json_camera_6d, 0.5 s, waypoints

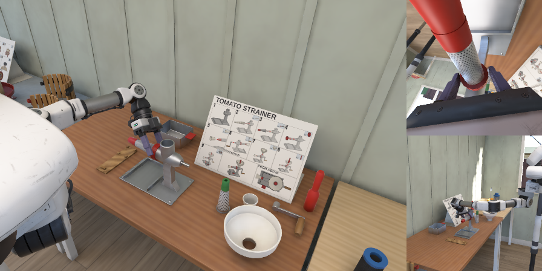R -172 54 1074, 35 94 -4, 47 -14 87, 65. Base. Camera 814, 4 -82 -57
{"arm": {"position": [-0.172, 0.054, 1.074], "rotation": [-0.808, 0.326, 0.491, 0.472, -0.140, 0.870], "gripper": 0.065}, "base": [0.000, 0.000, 0.000]}

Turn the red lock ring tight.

{"arm": {"position": [-0.173, 0.057, 1.075], "rotation": [-0.805, 0.323, 0.498, 0.478, -0.144, 0.866], "gripper": 0.055}, "base": [0.000, 0.000, 0.000]}
